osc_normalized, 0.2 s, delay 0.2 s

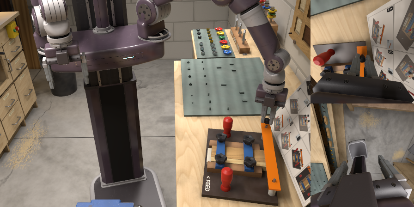R 322 -138 1162, 0 0 -100, 0 -100 0, 94. L 420 506 959, 1 0 -100, 62 78 1, 17. Base. Camera 1235 -43 1630, -83 16 -54, 21 98 -4

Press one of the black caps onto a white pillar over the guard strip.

[0.000, 0.000, 0.000, 0.000, 0.000, 0.000, -1.00, 0.001, 0.003, -0.013, 0.000, 0.000, 0.000, 1.00, 0.000, 0.000, 0.000]
